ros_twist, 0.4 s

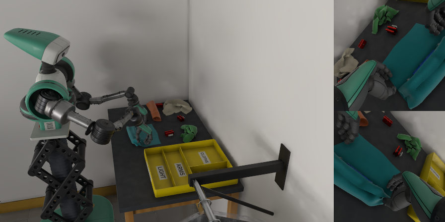R 462 -38 29, -27 -4 -96, 95 17 -28, 27, tips 15 26 124, 21 68 125, 4 67 125, -12 68 122, -28 70 109. L 470 178 32, -28 5 -96, -95 16 28, 27, tips 15 -25 125, 21 -68 125, 4 -67 125, -12 -67 122, -27 -70 110. Base. Camera 329 -1633 1069, 16 87 -47, 98 -19 -3

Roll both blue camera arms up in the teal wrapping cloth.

right_twist: {linear: {x: 0.019, y: 0.000, z: 0.049}, angular: {x: 0.00, y: 0.00, z: 0.00}}
right_gripper: {position: 0.026}
right_thumb: {thumb_x: 0.000, thumb_y: 0.000, thumb_z: 0.000}
right_index: {index_x: 0.000, index_y: 0.000, index_z: 0.000}
right_middle: {middle_x: 0.000, middle_y: 0.000, middle_z: 0.000}
right_ring: {ring_x: 0.000, ring_y: 0.000, ring_z: 0.000}
right_little: {little_x: 0.000, little_y: 0.000, little_z: 0.000}
left_twist: {linear: {x: 0.018, y: 0.000, z: 0.049}, angular: {x: 0.00, y: 0.00, z: 0.00}}
left_gripper: {position: 0.026}
left_thumb: {thumb_x: 0.000, thumb_y: 0.000, thumb_z: 0.000}
left_index: {index_x: 0.000, index_y: 0.000, index_z: 0.000}
left_middle: {middle_x: 0.000, middle_y: 0.000, middle_z: 0.000}
left_ring: {ring_x: 0.000, ring_y: 0.000, ring_z: 0.000}
left_little: {little_x: 0.000, little_y: 0.000, little_z: 0.000}
cmd_vel: {linear: {x: 0.000, y: 0.000}, angular: {z: 0.000}}
